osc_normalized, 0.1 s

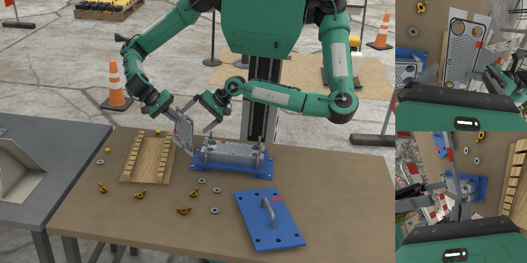R 432 -237 1089, -24 67 -71, 24 -67 -71, 4. L 441 -162 1106, 24 -67 -70, 24 -66 71, 110. Base. Camera 1679 280 1879, -80 -28 -53, -34 94 1

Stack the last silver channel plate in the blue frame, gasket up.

[0.000, 0.000, 0.000, 0.000, 0.000, 0.000, 1.00, 0.005, -0.010, -0.012, 0.000, 0.000, 0.000, -1.00, 0.000, 0.000, 0.000]
